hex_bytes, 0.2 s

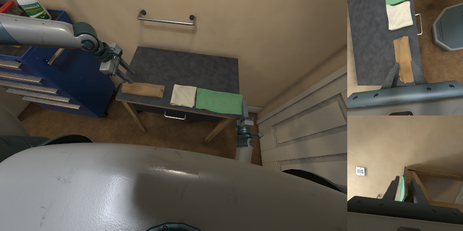R 438 711 401, 17 0 99, 1 100 0, 39. L -224 531 464, 29 94 16, -15 21 -97, 39. Base. Camera 1471, 0 91 41, 100 0 0

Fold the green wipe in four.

80B7FF8017F98007F7C3D800800800800800800B1E800800800
